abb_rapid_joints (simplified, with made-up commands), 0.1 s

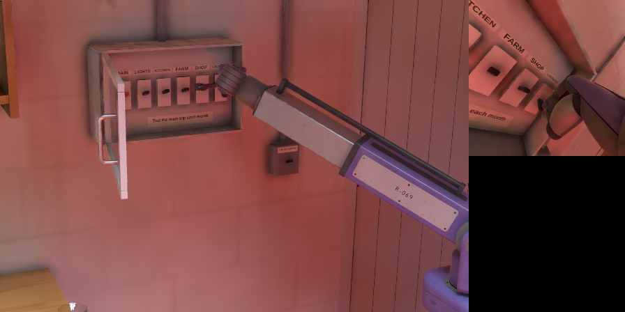R joints 51 114 243 -68 -71 60, 392 -712 1403, -27 -61 -74, -32 -67 67, 0, tips 22 45 80, 17 57 121, 6 37 86, -8 32 78, -19 32 71. Torso joints 682. Camera 1283 1284 1864, -40 -87 -29, -91 42 1
MoveAbsJ [50.9,113.9,243.0,-68.1,-71.2,60.5], v10, fine, tool0;
g_MoveTo 0.0;
Set_thumb [21.5,45.2,79.7];
Set_index [17.1,56.8,121.2];
Set_middle [6.4,36.7,86.4];
Set_ring [-8.4,31.7,77.7];
Set_little [-19.4,32.3,71.1];
Set_torso [682.3];

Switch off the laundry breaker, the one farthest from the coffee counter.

MoveAbsJ [51.5,113.2,244.6,-67.1,-71.3,60.3], v80, fine, tool0;
Set_thumb [21.3,45.2,80.2];
Set_index [18.0,48.6,119.0];
Set_middle [6.6,36.7,86.5];
Set_ring [-8.3,31.7,77.6];
Set_little [-19.2,32.2,71.1];
Set_torso [681.0];
